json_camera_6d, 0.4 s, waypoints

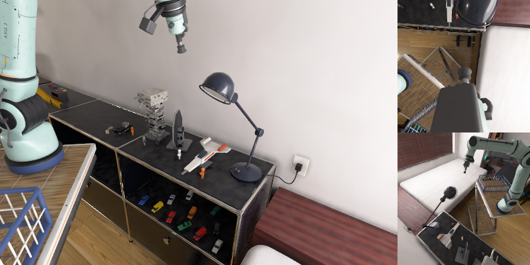R -44 -211 602, 16 67 73, 95 11 -30, 40. Camera 695, 3 -88 -47
{"arm": {"position": [-0.044, -0.211, 0.602], "rotation": [0.282, -0.737, 0.614, 0.946, 0.107, -0.305], "gripper": 0.040}}

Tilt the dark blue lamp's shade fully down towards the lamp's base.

{"arm": {"position": [-0.007, -0.191, 0.655], "rotation": [0.526, -0.807, 0.268, 0.767, 0.314, -0.560], "gripper": 0.040}}
